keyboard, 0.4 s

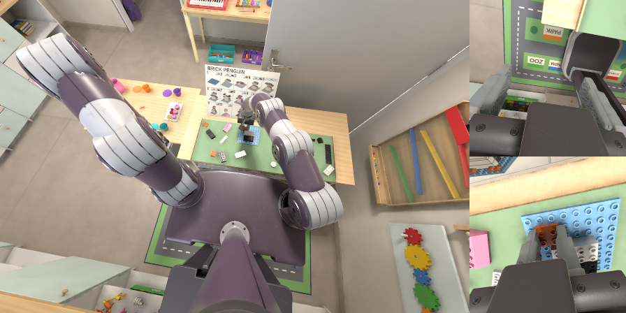R 67 858 528, 0 100 0, 98 0 -18, 25. L -335 689 293, 0 100 0, 99 0 -17, 94. Base. Camera 895, 0 93 36, 100 0 0

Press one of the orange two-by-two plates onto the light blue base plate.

R> d3 s2 x24
